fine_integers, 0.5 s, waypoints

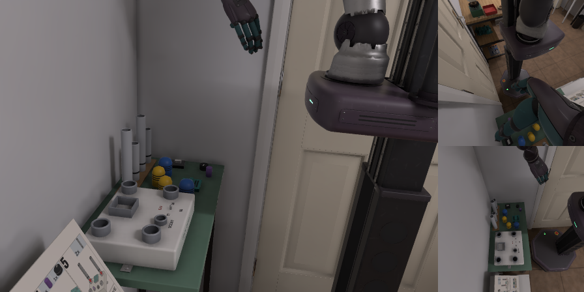R 323 -210 494, -5 -60 -80, -69 60 -40, 96, tips 15 -12 123, 21 106 124, 4 106 125, -13 107 122, -28 104 102. Base. Camera 295 868 584, 7 -92 -38, -99 -10 8
32340,-20988,49417,9936,-25521,8187,9600,1493,-1202,12307,2112,10563,12425,394,10632,12533,-1256,10666,12163,-2812,10436,10223,0,0,0

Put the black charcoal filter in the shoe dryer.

31585,-23829,45315,2127,-26104,11666,9600,1492,-1200,12307,2112,10562,12425,393,10631,12533,-1256,10666,12164,-2813,10435,10223,10,8,2
